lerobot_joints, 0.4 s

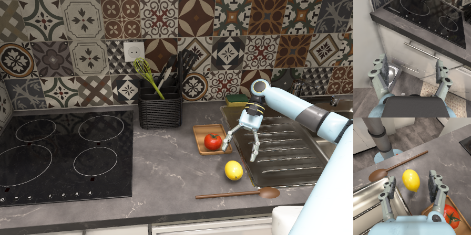R joints 12 53 83 99 -105 75, 383 -404 87, -11 72 -68, 95 27 13, 77. L joints 14 22 97 52 -60 -19, 593 257 73, 70 -47 -54, -42 -88 21, 104. Torso joints 529. Camera 88 289 718, 52 -65 -56, -78 -63 1
{"right_j1.pos": 11.9, "right_j2.pos": 52.9, "right_j3.pos": 83.0, "right_j4.pos": 99.3, "right_j5.pos": -104.8, "right_j6.pos": 74.8, "right_grip.pos": 74, "left_j1.pos": 13.8, "left_j2.pos": 21.7, "left_j3.pos": 97.3, "left_j4.pos": 52.2, "left_j5.pos": -60.5, "left_j6.pos": -19.1, "left_grip.pos": 100, "t1.pos": 529.3}

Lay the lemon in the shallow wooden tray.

{"right_j1.pos": 10.7, "right_j2.pos": 50.3, "right_j3.pos": 82.0, "right_j4.pos": 96.3, "right_j5.pos": -103.5, "right_j6.pos": 73.2, "right_grip.pos": 74, "left_j1.pos": 13.8, "left_j2.pos": 21.7, "left_j3.pos": 97.3, "left_j4.pos": 52.2, "left_j5.pos": -60.5, "left_j6.pos": -19.1, "left_grip.pos": 100, "t1.pos": 529.2}
